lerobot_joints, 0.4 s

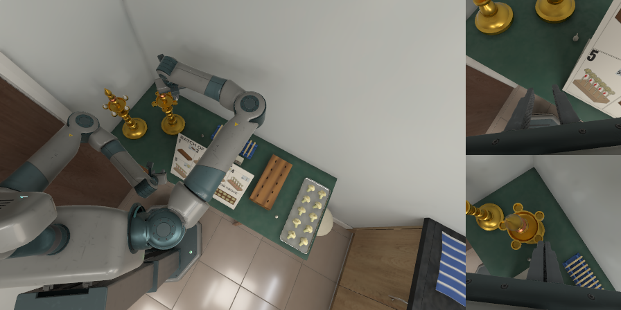R joints 103 41 -104 102 87 -72 46, 673 -210 340, 24 7 -97, 28 -96 0, 2. L joints 73 -11 -124 119 42 -98 146, 370 -87 86, 50 4 -87, 8 -100 0, 39. Torso joints 849. Base. Camera 51 -370 1227, 33 -10 -94, -6 -99 9
{"right_j1.pos": 102.6, "right_j2.pos": 41.2, "right_j3.pos": -103.9, "right_j4.pos": 102.3, "right_j5.pos": 87.3, "right_j6.pos": -72.1, "right_j7.pos": 45.5, "right_grip.pos": 1, "left_j1.pos": 73.0, "left_j2.pos": -11.1, "left_j3.pos": -124.2, "left_j4.pos": 119.0, "left_j5.pos": 41.9, "left_j6.pos": -97.9, "left_j7.pos": 145.7, "left_grip.pos": 30, "t1.pos": 848.9, "forward.pos": 0.0, "left.pos": 0.0, "turn_left.pos": 0.0}

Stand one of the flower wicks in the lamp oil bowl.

{"right_j1.pos": 101.7, "right_j2.pos": 39.1, "right_j3.pos": -103.4, "right_j4.pos": 100.6, "right_j5.pos": 87.2, "right_j6.pos": -71.3, "right_j7.pos": 42.9, "right_grip.pos": 0, "left_j1.pos": 73.0, "left_j2.pos": -11.1, "left_j3.pos": -124.1, "left_j4.pos": 119.0, "left_j5.pos": 42.0, "left_j6.pos": -98.0, "left_j7.pos": 145.7, "left_grip.pos": 30, "t1.pos": 848.8, "forward.pos": 0.0, "left.pos": 0.0, "turn_left.pos": 0.0}
